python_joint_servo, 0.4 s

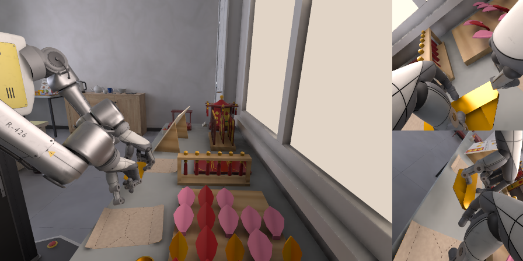R joints 94 26 -128 87 5 12 66, 585 77 53, 18 1 -98, -23 97 -3, 26, tips 15 21 122, 17 80 124, 7 47 80, -11 44 72. L joints 18 22 -35 123 -5 -110 66, 537 202 76, -3 -1 -100, -88 -47 3, 12, tips 16 -30 122, 18 -70 123, 7 -47 72, -11 -45 64. Torso joints 717. Base. Camera 975 -334 412, -37 89 -27, 92 38 2
right.servo_j([1.638, 0.447, -2.227, 1.510, 0.090, 0.209, 1.151])
right.gripper.move(0.026)
right.move_thumb(0.015, 0.021, 0.122)
right.move_index(0.017, 0.080, 0.124)
right.move_middle(0.007, 0.047, 0.080)
right.move_ring(-0.011, 0.044, 0.072)
left.servo_j([0.309, 0.377, -0.612, 2.143, -0.087, -1.923, 1.149])
left.gripper.move(0.012)
left.move_thumb(0.016, -0.030, 0.122)
left.move_index(0.018, -0.070, 0.123)
left.move_middle(0.007, -0.047, 0.072)
left.move_ring(-0.011, -0.045, 0.064)
torso.move(0.717)
base.move(0.000, 0.000, 0.000)

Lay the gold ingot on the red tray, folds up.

right.servo_j([1.629, 0.450, -2.226, 1.499, 0.090, 0.221, 1.145])
right.gripper.move(0.027)
right.move_index(0.017, 0.081, 0.124)
right.move_ring(-0.011, 0.044, 0.071)
left.servo_j([0.316, 0.372, -0.616, 2.129, -0.086, -1.922, 1.149])
left.gripper.move(0.008)
left.move_thumb(0.016, -0.032, 0.121)
left.move_index(0.019, -0.068, 0.123)
base.move(0.017, -0.018, 0.015)
